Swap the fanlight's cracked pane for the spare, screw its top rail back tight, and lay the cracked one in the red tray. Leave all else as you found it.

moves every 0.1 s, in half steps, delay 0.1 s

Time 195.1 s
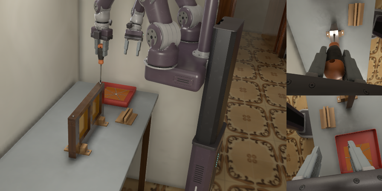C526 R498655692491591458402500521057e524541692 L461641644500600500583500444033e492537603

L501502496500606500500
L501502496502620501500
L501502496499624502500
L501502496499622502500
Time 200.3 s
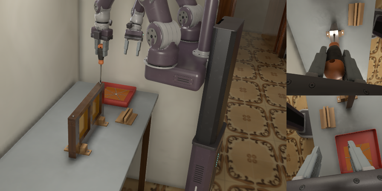C526 R498655692491591458402500521057e524542691 L461641644500600500583500444033e492536603

L501502496500606500500
L501502498500620500500
L501502498500624500500
L501502496500624500500
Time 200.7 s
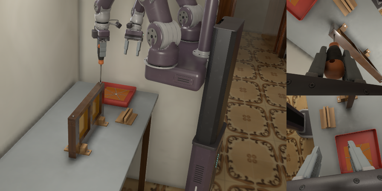C526 R498655692491591458402500521057e524542692 L461641644501600499516499401033e492537603

L501502496502622501500
L501502496502624501500
L501502498502624501500
L501502498501624503500
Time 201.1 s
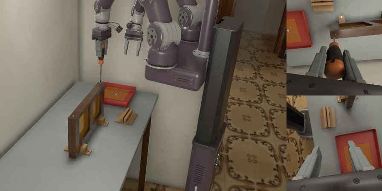C526 R498655692491591459402500521057e524542692 L461641644501600500434500425033e492537603

L501502498501622503500
L501502498502622501500
L501502498500624500500
L501502498502624501500
